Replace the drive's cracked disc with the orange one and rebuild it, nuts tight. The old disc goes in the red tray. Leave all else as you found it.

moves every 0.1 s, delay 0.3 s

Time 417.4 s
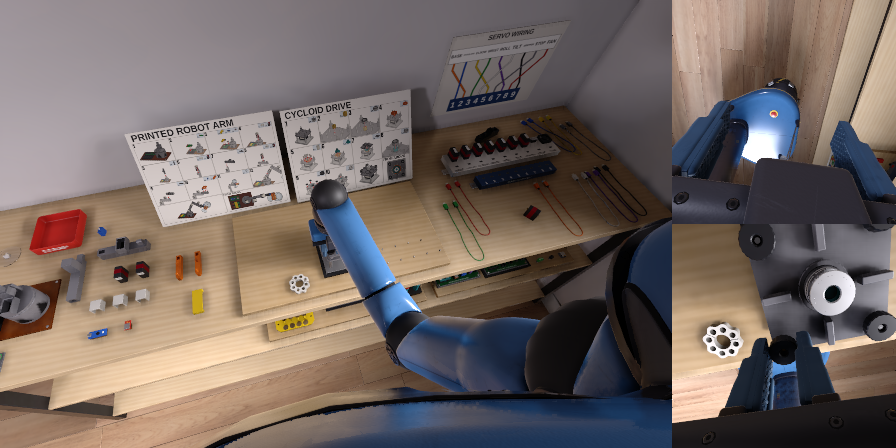C557 R497694356500600500597500523024e534647287 L363689216500600500482500598094e439652231 E485557

hold
hold
R501501499500525500500
R501501499500550500500
R501501499500558500500
R501501499500559500500
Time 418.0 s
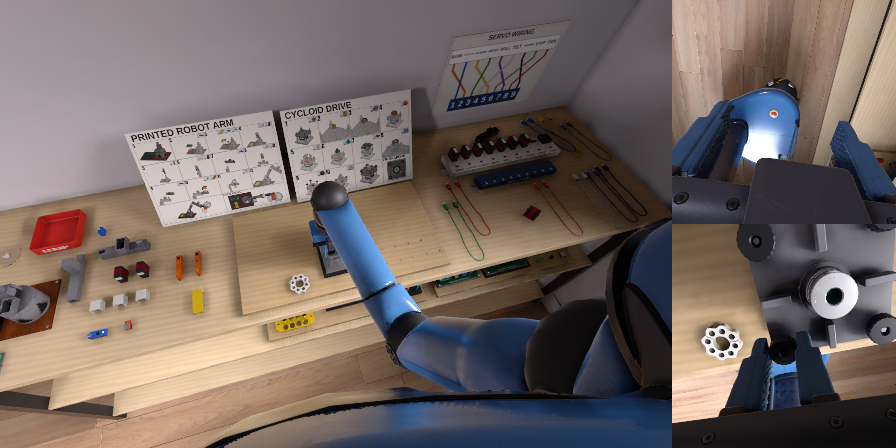C557 R497695356500600500598500518024e535647286 L363689216500600500482500598094e439652231 E485557

R501501499500559500500
R501501499500559501500
R501501499500559501500
R501501499500560500500
R501501499500560500500
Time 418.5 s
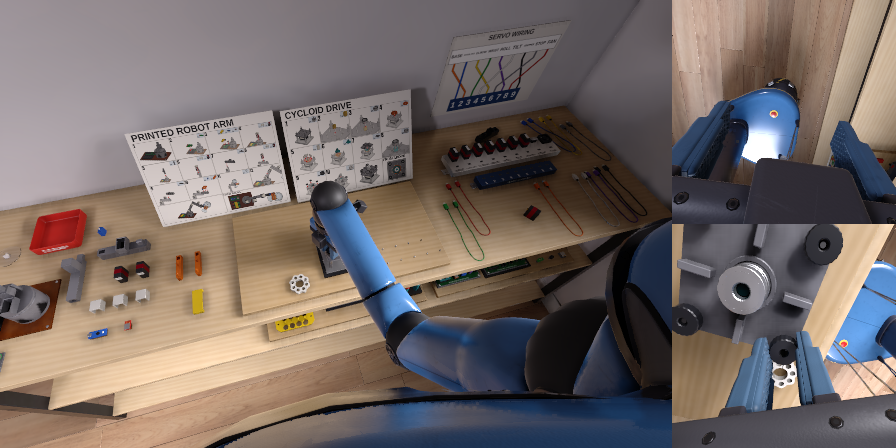C557 R497695356500600500561500421024e535647286 L363689216500600500482500598094e439652231 E485557

R501501499500559500500
R501501499500559500500
R501501499500559500500
R501501499500559500500
R501501499500560500500
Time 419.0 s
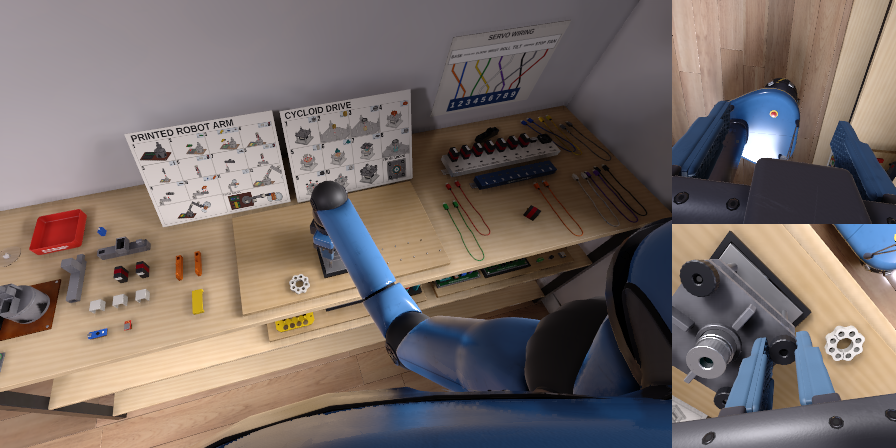C557 R497695357500600500455500411024e535647287 L363689216500600500482500598094e439652231 E485557

R501501499500560500500
R501501499500559500500
R501501499500559500500
R501501499500559500500
R500501499500560500500
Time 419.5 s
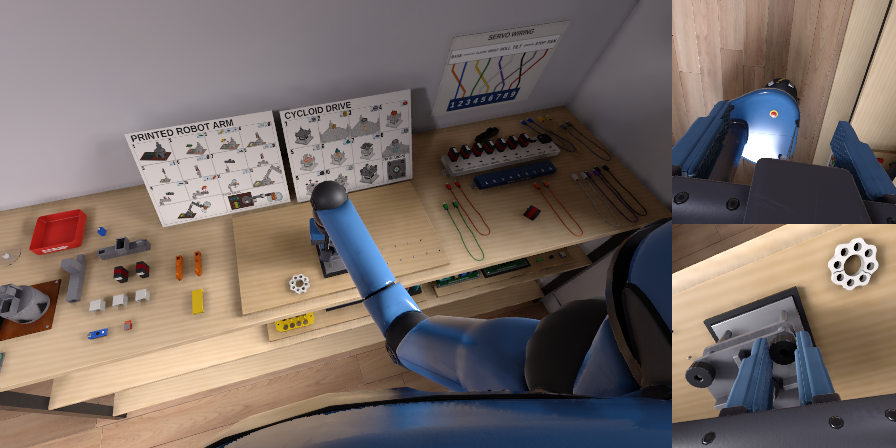C557 R497695357500600500400500502024e534647287 L363689216500600500482500598094e439652231 E485557

R500501499500560500500
R500501499500559500500
R500501499500559500500
R500501499500559500500
R500501500500559500500
